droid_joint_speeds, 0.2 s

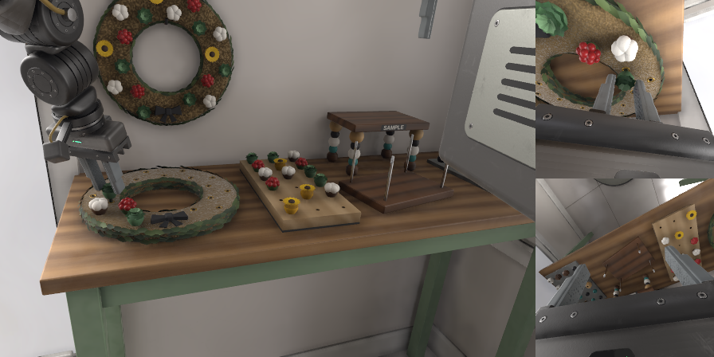R joints 144 -5 -131 104 -33 43 -159, 457 -14 334, 0 0 -100, 0 100 0, 110. L joints 94 72 -118 93 -46 0 91, 515 534 59, 32 -12 -94, 34 94 0, 28. Torso joints 742. Camera -120 323 328, 92 -10 -37, -8 -100 5

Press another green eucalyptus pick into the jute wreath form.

[-0.02, -0.02, -0.01, -0.04, 0.00, 0.02, -0.01, 0.00, -0.16, -0.06, -0.01, -0.10, 0.15, 0.00, -0.02, 0.84, 0.000]
